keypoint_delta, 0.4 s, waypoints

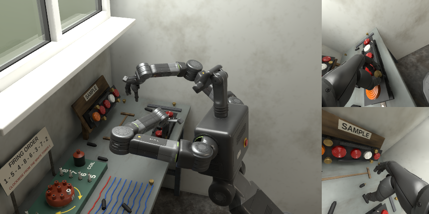R -140 914 1670, 1 100 3, -56 -2 83, 73, tips 15 3 125, 24 90 125, 6 91 125, -10 40 66, -21 39 60. L 43 1061 1492, 0 100 4, -14 4 -99, 17, tips 15 -30 124, 26 -65 126, 4 -60 125, -10 -43 56, -22 -42 51. Base. Camera 1132, 1 51 86, 100 -2 0

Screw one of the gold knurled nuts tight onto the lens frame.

R557550554500501535512499489t500510500i500491500m500491500r500500500l500500500 L490460500497501482503499518t500509500i499493500m501488500r500501503l501502505 B500500500
